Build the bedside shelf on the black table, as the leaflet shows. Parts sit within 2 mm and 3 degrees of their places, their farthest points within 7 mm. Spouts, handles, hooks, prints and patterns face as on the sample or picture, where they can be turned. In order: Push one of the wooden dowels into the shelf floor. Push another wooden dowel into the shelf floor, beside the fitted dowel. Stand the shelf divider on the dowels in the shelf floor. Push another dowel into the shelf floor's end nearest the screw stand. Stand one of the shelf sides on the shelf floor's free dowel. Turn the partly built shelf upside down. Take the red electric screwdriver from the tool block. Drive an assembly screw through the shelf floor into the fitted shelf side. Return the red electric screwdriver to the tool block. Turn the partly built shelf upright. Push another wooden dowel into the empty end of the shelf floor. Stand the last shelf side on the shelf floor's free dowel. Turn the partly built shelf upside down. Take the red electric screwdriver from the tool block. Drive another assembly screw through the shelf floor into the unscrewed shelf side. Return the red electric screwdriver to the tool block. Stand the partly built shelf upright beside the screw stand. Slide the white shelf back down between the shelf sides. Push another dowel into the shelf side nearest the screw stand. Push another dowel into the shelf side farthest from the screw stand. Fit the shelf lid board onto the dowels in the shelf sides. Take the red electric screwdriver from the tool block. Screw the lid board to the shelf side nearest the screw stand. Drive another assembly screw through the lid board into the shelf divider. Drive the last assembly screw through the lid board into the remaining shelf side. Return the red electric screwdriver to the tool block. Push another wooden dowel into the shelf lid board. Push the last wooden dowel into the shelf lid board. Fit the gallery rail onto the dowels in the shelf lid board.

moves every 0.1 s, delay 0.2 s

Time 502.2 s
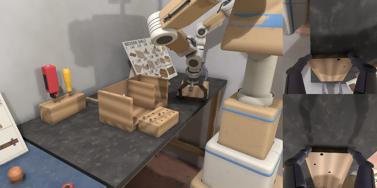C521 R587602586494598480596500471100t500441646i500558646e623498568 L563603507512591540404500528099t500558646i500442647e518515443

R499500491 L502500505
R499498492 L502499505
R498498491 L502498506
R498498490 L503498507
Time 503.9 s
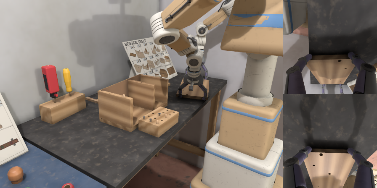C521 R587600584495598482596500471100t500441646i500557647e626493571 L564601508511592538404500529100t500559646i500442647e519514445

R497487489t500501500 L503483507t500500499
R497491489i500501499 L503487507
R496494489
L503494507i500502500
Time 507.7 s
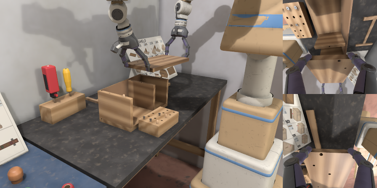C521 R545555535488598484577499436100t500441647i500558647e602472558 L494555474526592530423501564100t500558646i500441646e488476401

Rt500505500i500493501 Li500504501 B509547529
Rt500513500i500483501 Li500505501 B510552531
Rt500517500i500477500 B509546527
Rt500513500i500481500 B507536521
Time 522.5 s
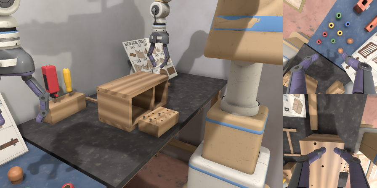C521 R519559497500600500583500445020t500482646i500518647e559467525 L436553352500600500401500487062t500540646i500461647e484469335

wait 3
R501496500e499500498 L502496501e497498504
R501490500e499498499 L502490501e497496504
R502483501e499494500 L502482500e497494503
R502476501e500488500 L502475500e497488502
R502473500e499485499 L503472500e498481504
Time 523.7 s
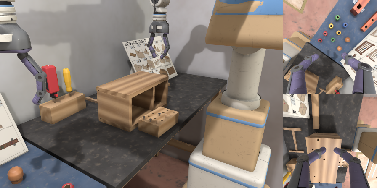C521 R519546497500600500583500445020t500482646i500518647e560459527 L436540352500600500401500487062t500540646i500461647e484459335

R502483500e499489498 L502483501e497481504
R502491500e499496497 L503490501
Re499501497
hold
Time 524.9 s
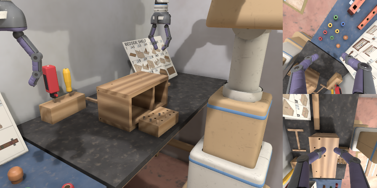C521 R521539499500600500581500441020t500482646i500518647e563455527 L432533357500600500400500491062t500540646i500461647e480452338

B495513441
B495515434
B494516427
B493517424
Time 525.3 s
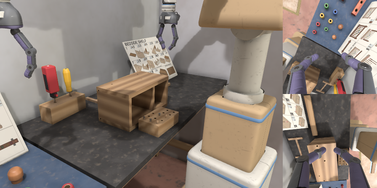C521 R532539503500600500570500429020t500482646i500518647e578455524 L421533378500600500400500507062t500540646i500461647e465452351

B493518421
B493518419
B494518419
B494518422
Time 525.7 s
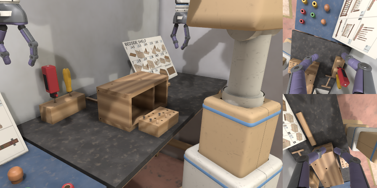C521 R550539507500600500550500413020t500482646i500518647e598455516 L411533415500600500406500533062t500540646i500461647e448452374

B494516428
B494514434
B495513442
B496512450
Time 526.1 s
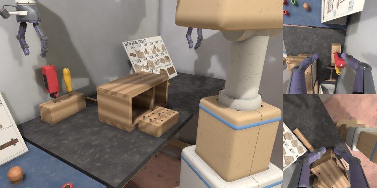C521 R563539506500600500533500405020t500482646i500518647e614455505 L409533442500600500413500550062t500540646i500461647e437452399

B496509460
B497506471
B498504483
hold
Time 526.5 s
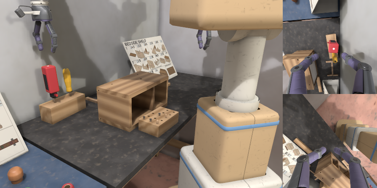C521 R572539505500600500521500402020t500482646i500518647e622455497 L411533459500600500420500560062t500540646i500461647e434452413

hold
hold
hold
L501503498
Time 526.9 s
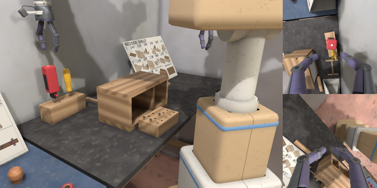C521 R573539504500600500520500402020t500482646i500518647e623455496 L411533461500600500421500561062t500540646i500461647e433452414

L500509497
L499513496
L498514497e501502505
L499511497
L499507499
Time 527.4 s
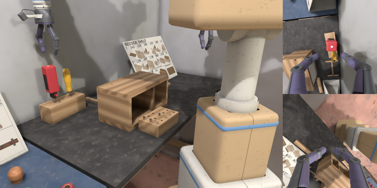C521 R572539504500600500520500402020t500482646i500518647e623455496 L410539460500600500421500561062t500540646i500461647e433453415

hold
hold
L502498498
hold
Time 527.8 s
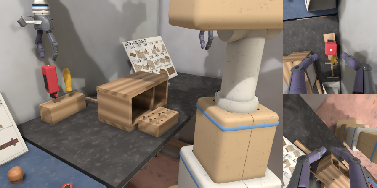C521 R573539505500600500520500402020t500482646i500518647e623455496 L410541460500600500421500561062t500540646i500461647e433454415

hold
L501500499
L501503499500501500500
L500507499500503500500
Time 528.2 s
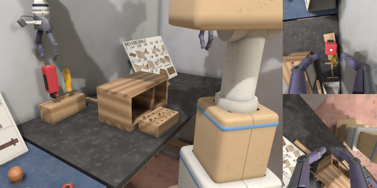C521 R573539504500600500520500402020t500482646i500518647e623455496 L410541460500600500421500561062t500540646i500461647e433454415

L499512498500504500500
L499518498500504500500
L500522498500503501500
L501525499
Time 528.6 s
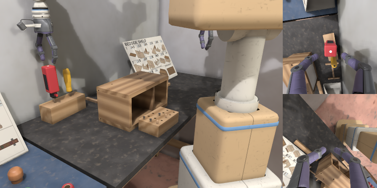C521 R573539505500600500520500402020t500482646i500518647e623455496 L409546460501600500423501564062t500540646i500461647e434456417

L501527499
L501528499
L502528498
L502527498
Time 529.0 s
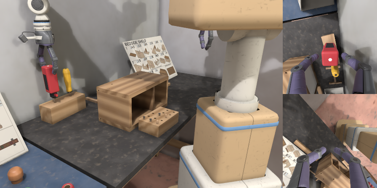C521 R573539504500600500520500402020t500482646i500518647e623455496 L408558460500600499424501566062t500540646i500461647e435461421

L501523498501500500500
L502519499
L502514499
L502508499
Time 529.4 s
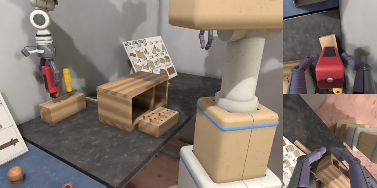C521 R573539505500600500520500402020t500482646i500518647e623455496 L408569459500600499424501566062t500540646i500461647e437468424

L502503499t500495500i500505500
L502501498
Lt500495500i500505500
Lt500495500i500505500
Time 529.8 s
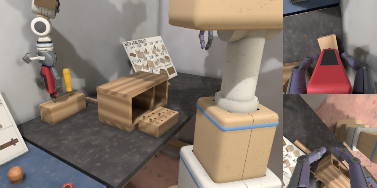C521 R573539505500600500520500402020t500482646i500518647e623455496 L408573460500600500424500566058t500538646i500463647e438470425

Lt500495500i500505500
L501498499t500495500i500505500
Lt500494500i500505500
Lt500494500i500505500
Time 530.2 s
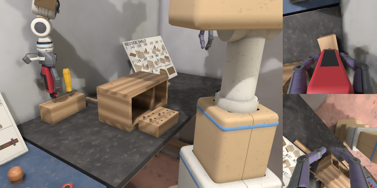C521 R573539504500600500520500402020t500482646i500518647e623455496 L408574460500600500424500566045t500531646i500469647e438470425

Lt500494500i500501500
Lt500493498i500510498
Lt500475489i500537484
Lt500460477i500556463
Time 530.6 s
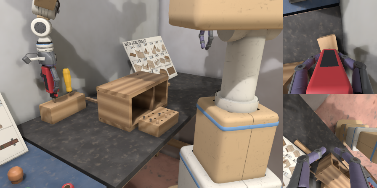C521 R572539505500600500520500402020t500482646i500518647e623455496 L408574460500600500425500566034t500524645i500473646e438470425

Lt500455470i500561452
Lt500455471
hold
L503495498
L503491498
L502485498
L502480499
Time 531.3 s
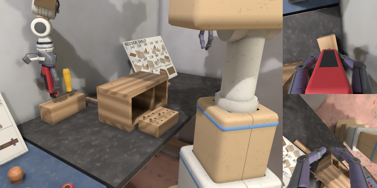C521 R572539505500600500520500402020t500482646i500518647e623455496 L408573460500600500424500566034t500524645i500473646e438469425

L502474499
L503467499
L507461499500501500500
L514460499500502500500
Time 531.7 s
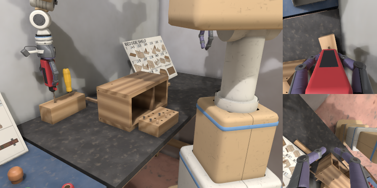C521 R573539505500600500520500402020t500482646i500518647e623455497 L408563460500600500424500566034t500524645i500473646e436464421

L525462500499504500500
L535464501499505499500
L546468502500507499500
L553471503500509499500e499488494
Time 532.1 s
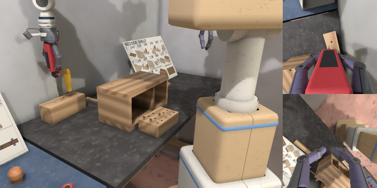C521 R573539504500600500520500402020t500482646i500518647e623455497 L417548460499600500428500569034t500524645i500473646e433456413

L557473503499509499500e501487504
L560473503499509499500e503482510
L559475502499509499500e504480515
L559476503500509499500e507479521
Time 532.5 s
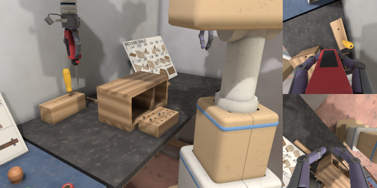C521 R573539505500600500520500402020t500482646i500518647e623455496 L439537462499600500437499578034t500524645i500473646e433451412

L560479503499509499500e510477528
L562482502499510499500e514478534
L563487502499510499500e518482539
L563491503499510499500e522486543
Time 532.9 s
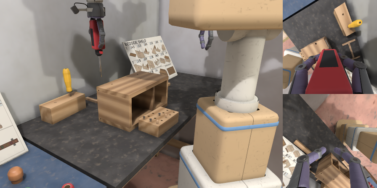C521 R573539504500600500520500402020t500482646i500518647e623455496 L464529464499600500449499586034t500524645i500473646e437442422

L564495503499510499500e528488547
L564496503499510499500e534489548
L565497503500510498500e541492547
L566499502500510498500e545495545
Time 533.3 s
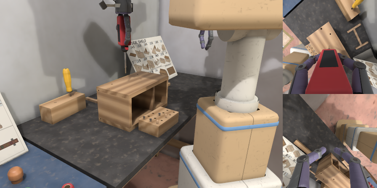C521 R573539505500600500520500402020t500482646i500518647e622455496 L489527466498600500461499592034t500524645i500473646e448436441

L565503502499510499500e550499544
L563507502499510499500e554504539
L560512503500510499500e554510533
L558517502500509499500e554516528
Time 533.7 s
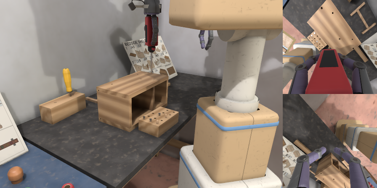C521 R573539505500600500520500402020t500482646i500518647e622455496 L515529467499600500475500597034t500524645i500473646e469435460

L556521502500509499500e554520523
L551522502500508499500e551520516
L543519501501507499500
L532513501501505499500
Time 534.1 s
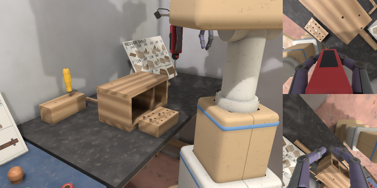C521 R573539505500600500520500402020t500482646i500518647e622454496 L538538469499600499488501599034t500524645i500473646e493442470

L520507500501503499500
L509503500
L502500499500501500500
hold
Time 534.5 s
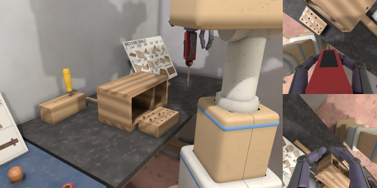C521 R573539505500600500520500402020t500482646i500518647e622454496 L548543469500600500493500600034t500524645i500473646e502446472

hold
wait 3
L499498499
hold
hold
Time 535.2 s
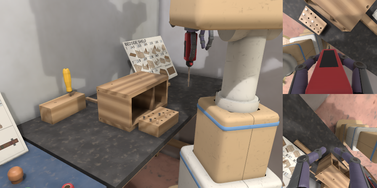C521 R573539505500600500520500402020t500482646i500518647e622455496 L548543469500600500494500600034t500524645i500473646e502446472

L500498498
hold
B500500502
B500499509
B501498520
B501498532
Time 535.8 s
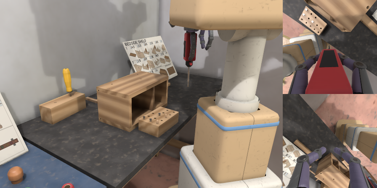C521 R572539505500600500521500402020t500482646i500518647e622455497 L547543469500600500493500600034t500524645i500473646e501446471

B502497544
B502496553
B503495561
B503495569
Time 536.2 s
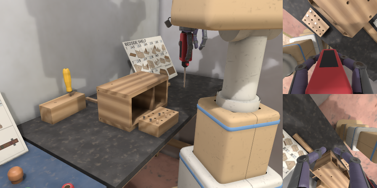C521 R562539505500600500532500405020t500482646i500518647e612455503 L541543466500600500481500598034t500524645i500473646e496446463

B503495574
B503495579
B503494582
B503494581
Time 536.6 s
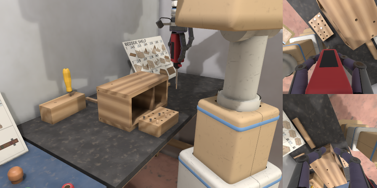C521 R541539501500600500554500416020t500482646i500518647e593454510 L530543459500600500458500591034t500524645i500473646e487446447

B504494580
B504495575
B503495571
B502495563
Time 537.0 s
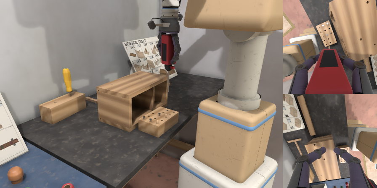C521 R524539493500600500570500429020t500482646i500518647e570454514 L522543450500600500440500580034t500524645i500473646e483446427

B502496556
B502497548
B501498536
B501498524
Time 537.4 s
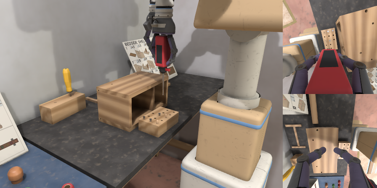C521 R512539485500600500581500441020t500482646i500518647e554454513 L517543442500600500428500569034t500524645i500473646e482446413

B501499513
hold
hold
hold
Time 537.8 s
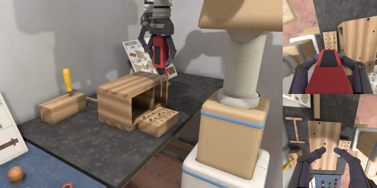C521 R509539482500600500584500445020t500482646i500518647e549454512 L516543440500600500424500566034t500524645i500473646e482446409

hold
L501500500
L502502500
L503506501
L503510501
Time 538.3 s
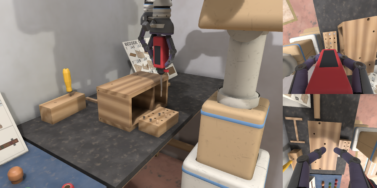C521 R509539482500600500584500445020t500482646i500518647e549455512 L516543440500600500425500566034t500524645i500473646e483447409

L504513502
L504515503
L504516503
L504515502
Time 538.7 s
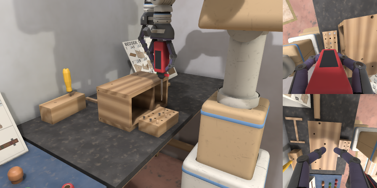C521 R509539482500600500584500445020t500482646i500518647e549455512 L517549441500600499425501566034t500524645i500473646e484452411

L504513502
L504511502
L503507501
L502503500
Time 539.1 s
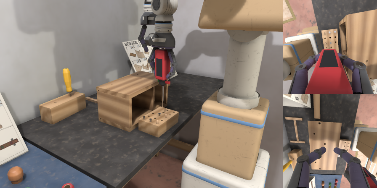C521 R509539482500600500584500445020t500482646i500518647e549454512 L519556442500600499425501566034t500524645i500473646e486457413

hold
hold
hold
hold
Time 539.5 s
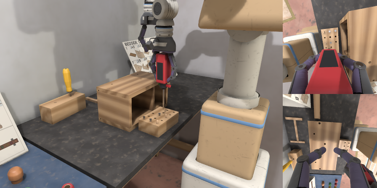C521 R509539482500600500584500445020t500482646i500518647e549454512 L519558443500600500425500566034t500524645i500473646e486458413

Lt500456472i500561451
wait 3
L499498499
L498498499500500501500
L497498499
L496499498500499502500
L496500498
L497501498500499501500
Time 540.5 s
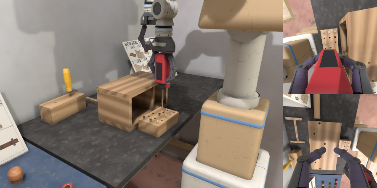C521 R509539482500600500584500445020t500482646i500518647e549455512 L518558442499600499424500566034t500524645i500473646e486458413

L499502499
L500502499
L501502499
L501502499
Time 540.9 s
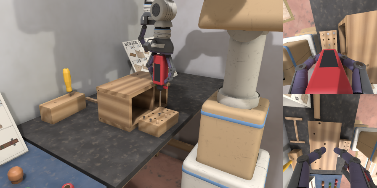C521 R509539482500600500584500445020t500482646i500518647e549455512 L516559442498600499424499565034t500524645i500473646e486459413

L501502499
L501502499
L501501499
L501500500
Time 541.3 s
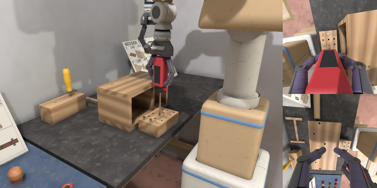C521 R509539482500600500584500445020t500482646i500518647e549455512 L516561442498600499424499565034t500524645i500473646e486460413

hold
L501499499
hold
hold
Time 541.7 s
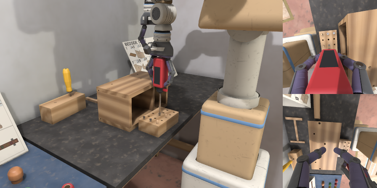C521 R509539482500600500584500445020t500482646i500518647e549455512 L516562442498600499424499565034t500524645i500473646e486461413

L501500499
L501501499
hold
hold
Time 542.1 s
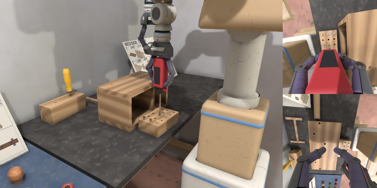C521 R509539482500600500584500445020t500482646i500518647e549455512 L516562442498600499424499565034t500524645i500473646e486461413

hold
L500497499
L501494499
L501490499
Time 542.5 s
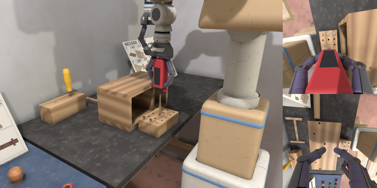C521 R509539482500600500584500445020t500482646i500518647e549455512 L516562442498600499424499565034t500524645i500473646e486461413

L501485499
L501481499
L501477500
L501475500
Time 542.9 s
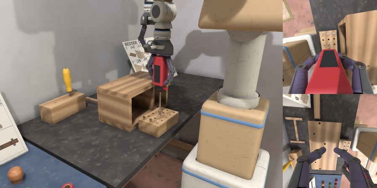C521 R509539482500600500584500445020t500482646i500518647e549454512 L516558442498600499424499565034t500524645i500473646e486458413

L501474500
L501478499
L501483499
L501489499
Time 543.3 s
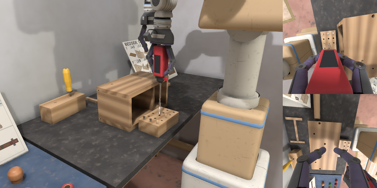C521 R509539482500600500584500445020t500482646i500518647e549454512 L516549442498600500424499565034t500524645i500473646e485451412

L501494499
hold
hold
hold
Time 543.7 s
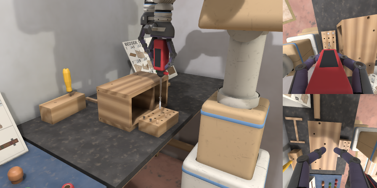C521 R509539482500600500584500445020t500482646i500518647e549455512 L516546442498600499424499565034t500524645i500473646e485449411

R502501501t500488500i500512500 L498492500
R502503503t500476500i500524500e500498500 L495484500e499486496
R502506505t500467500i500534500e500496502 L490472500
R502509507t500466500i500536500e501498502 L484462501
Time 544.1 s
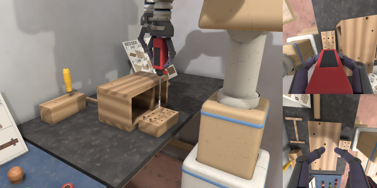C521 R509540484500600500584500445050t500466646i500532647e550454512 L515542442498600499424499565034t500524645i500473646e484447411

R502513510e501499502 L478453502500499500500e494464481
R502515512i500514499e502500503 L472449502e497457478
R503515513e502504504 L466454503e498463478
R503516512 L460465503e496477480
